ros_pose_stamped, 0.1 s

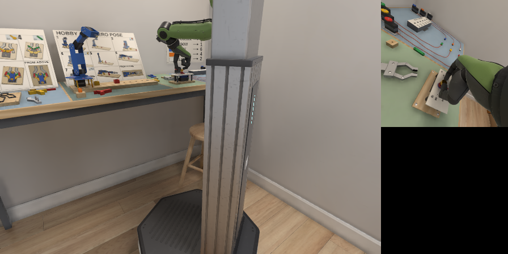R 270 -418 866, 2 -2 -100, -53 -85 0, 3, tips 18 33 106, 18 59 108, 6 44 66, -10 42 58. Base. Camera -233 625 990, 37 -85 -37, -92 -40 0
pose: {position: {x: 0.2699, y: -0.4178, z: 0.8656}, orientation: {x: 0.961, y: -0.277, z: 0.014, w: 0.007}}
gripper: {position: 0.0034}
thumb: {thumb_x: 0.0176, thumb_y: 0.0333, thumb_z: 0.1059}
index: {index_x: 0.0182, index_y: 0.0592, index_z: 0.1079}
middle: {middle_x: 0.0062, middle_y: 0.0442, middle_z: 0.0661}
ring: {ring_x: -0.0101, ring_y: 0.0420, ring_z: 0.0584}
base: {forward: 0.0000, left: 0.0000, turn_left: 0.000}

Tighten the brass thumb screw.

pose: {position: {x: 0.2696, y: -0.4183, z: 0.8644}, orientation: {x: 0.961, y: -0.277, z: 0.014, w: 0.006}}
gripper: {position: 0.0051}
thumb: {thumb_x: 0.0176, thumb_y: 0.0314, thumb_z: 0.1059}
index: {index_x: 0.0181, index_y: 0.0602, index_z: 0.1079}
middle: {middle_x: 0.0062, middle_y: 0.0443, middle_z: 0.0673}
ring: {ring_x: -0.0102, ring_y: 0.0410, ring_z: 0.0606}
base: {forward: 0.0003, left: 0.0000, turn_left: 0.000}
